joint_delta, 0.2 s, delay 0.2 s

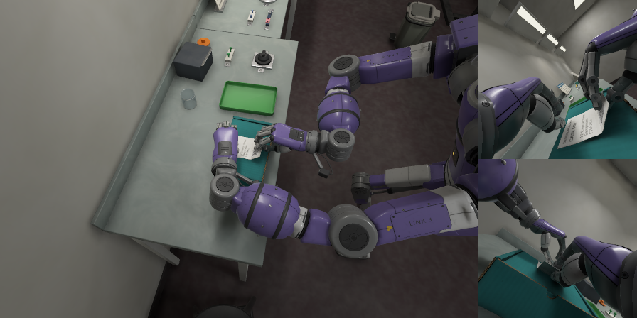R joints 95 10 -86 104 -19 -95 85, 585 81 93, 71 -2 -70, 70 -2 71, 0, tips 16 42 124, 22 52 125, 4 53 125, -12 49 121. L joints 98 25 -49 45 130 -68 -82, 674 71 104, 15 -65 -74, -16 72 -67, 14, tips 15 -32 125, 21 -61 126, 4 -62 125, -12 -62 122. Torso joints 342. Base. Camera 551 501 765, 11 -48 -87, -98 -21 -1

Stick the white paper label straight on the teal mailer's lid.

R499500500497501502501501t501512496i499490496m500495497r500499500 L488488506478497496475499t500500500m500500500r500500500 B500500500
